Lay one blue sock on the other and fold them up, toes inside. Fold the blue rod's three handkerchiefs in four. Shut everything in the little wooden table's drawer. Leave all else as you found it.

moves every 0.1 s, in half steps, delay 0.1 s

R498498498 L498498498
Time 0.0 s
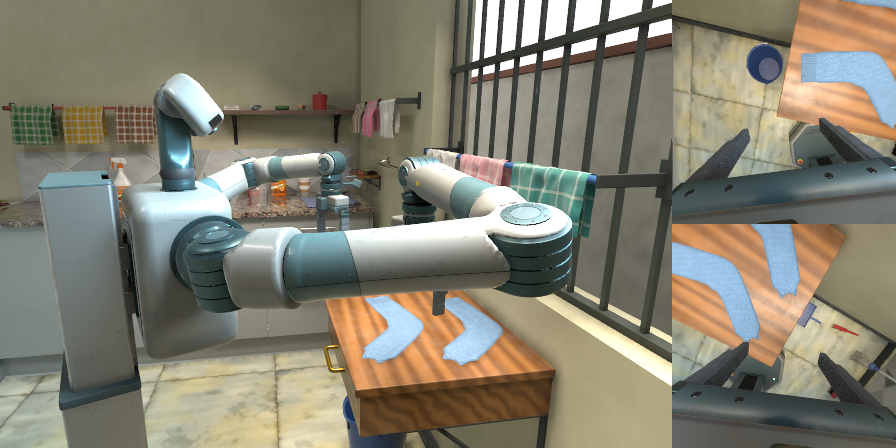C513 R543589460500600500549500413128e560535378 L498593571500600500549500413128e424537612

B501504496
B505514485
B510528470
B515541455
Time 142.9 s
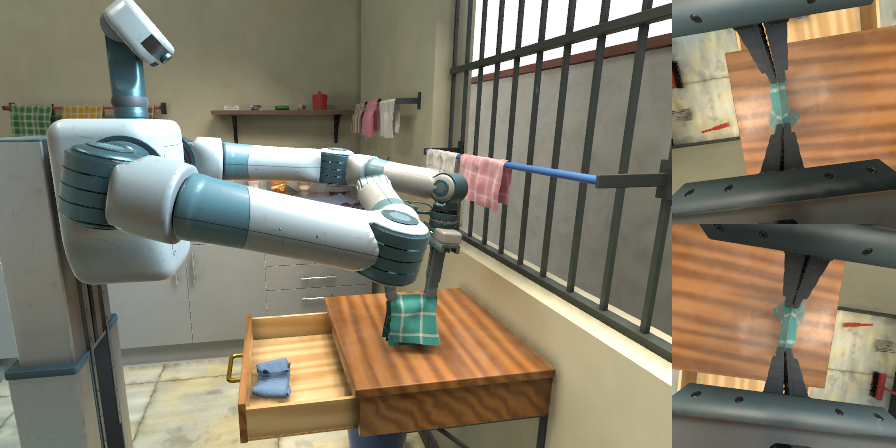C513 R533600491518598503515500401003e520542405 L557601494487599498484500599002e499526549

R400492518501500492500 L400490520501500492500
R391492521501500492500e496502538 L391492523501500492500e465492590
R389494523501500492500e501480545 L387494524501500492500
R387496524502500490500e503460555 L384496526503500492500
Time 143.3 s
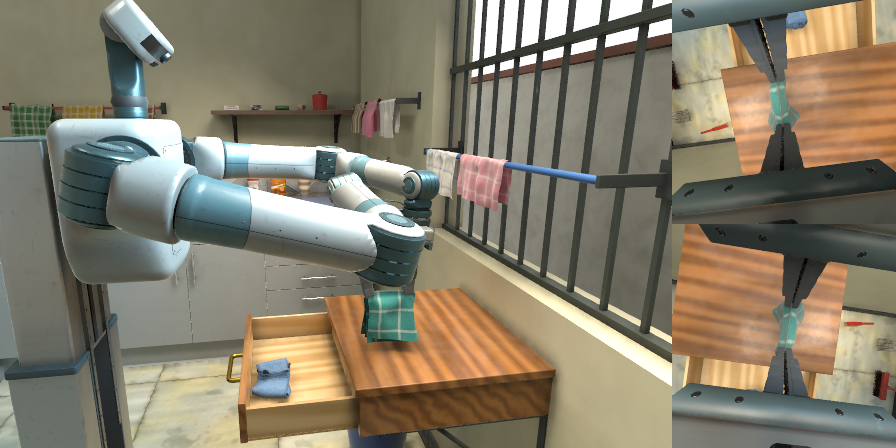C513 R519599494522597503515500401003e519544409 L542600498492600498484500599002e494525563

R384498526502500490500e501452569 L382498528503500492500
R380500527502500490500e495462580 L380500529501500492500
R380502529501500492500e492454590 L380502531501500492500
R382502530501500492500e487452597 L382504532501500492500
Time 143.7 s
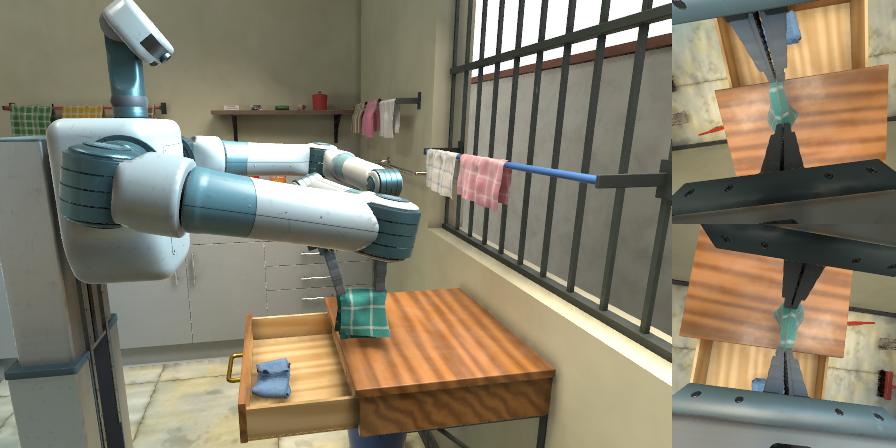C513 R501599499528596504515500401003e520538418 L525599502497600499484500599002e488523575

R388504529501500492500e482446600 L386504530501500492500
R397508526501500492500e476462597 L394508528501500492500
R405516523501500492500 L403516525501500494500
R413540523 L411542522503500496500
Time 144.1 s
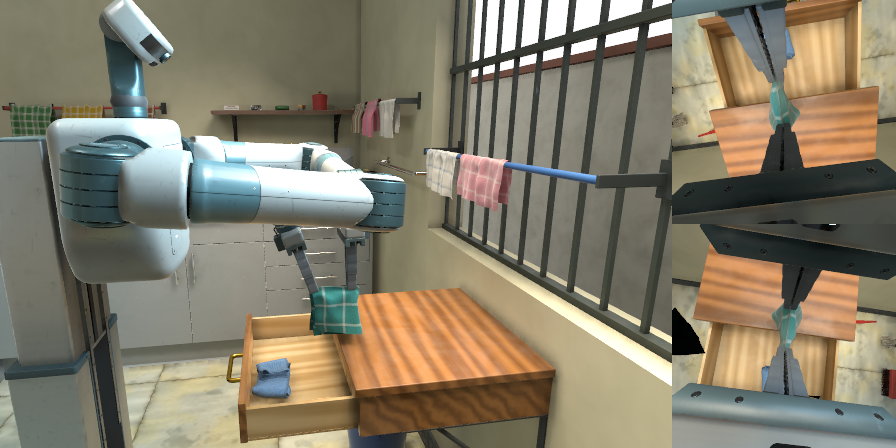C513 R485600503533594505515500401003e517530434 L508600507503600500484501599002e481524586

R424566520501500496500 L424568520503500496500
R443590515 L443590515
R464600508 L464600508
R482598501e480562509 L482598501
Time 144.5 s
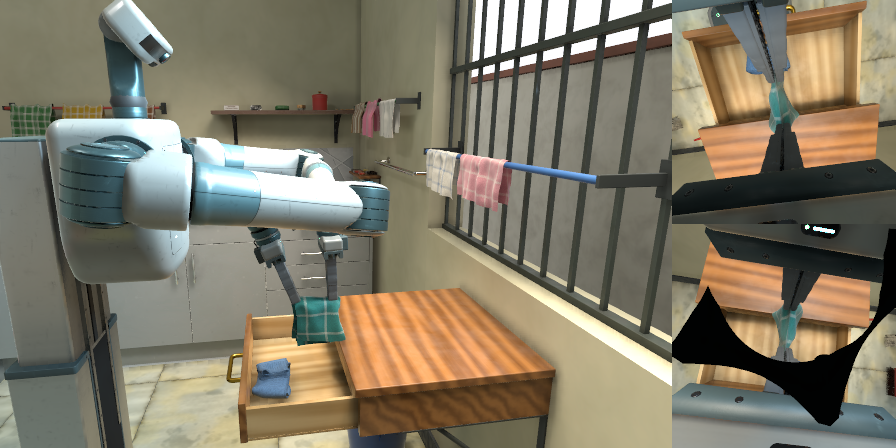C513 R474610507535594505515499401003e512536446 L497610510504600501484500599002e476529591

R493590495 L492590497
R499572492 L497572493
R499552492 L499552494
hold
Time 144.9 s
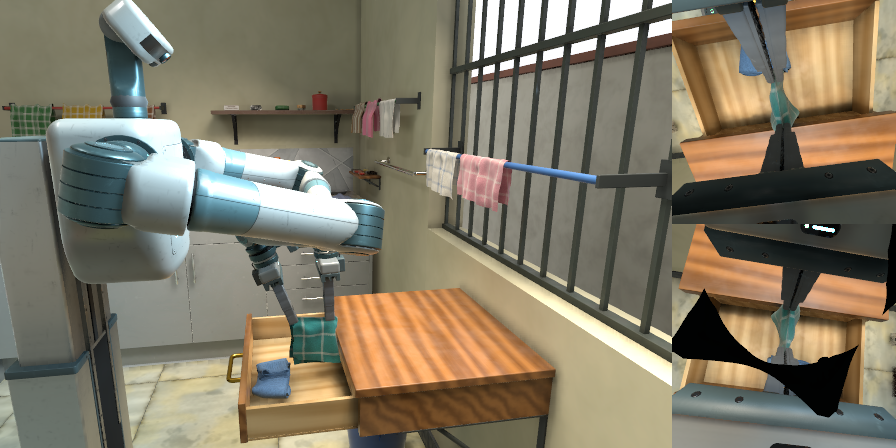C513 R473624507535594505515499401003e509545446 L496624510504600501484500599002e475539590

R499514496
L498504498
hold
hold
